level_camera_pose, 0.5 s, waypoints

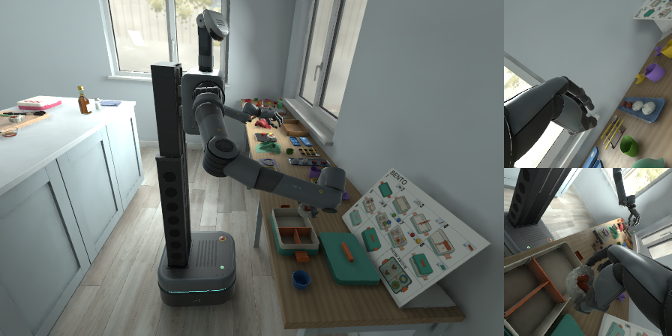R 258 535 738, 19 98 10, -35 -3 94, 42, tips 16 7 123, 27 87 125, 6 44 69, -13 41 61. L 209 464 1524, 67 74 6, -71 61 36, 13, tips 17 -32 124, 25 -62 124, 6 -62 124, -13 -40 66. Base. Camera 669, 4 46 89, 100 -8 0
R564634435519598510465497594042t500500500i500500500m500500500r500500500 L552616631567574506429561536013t500500500i500500500m500500500r500500500 B500500500

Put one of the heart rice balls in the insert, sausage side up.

R563641444520598499521496598027t500504500i500497500r500500501 Lt499500500r500499499
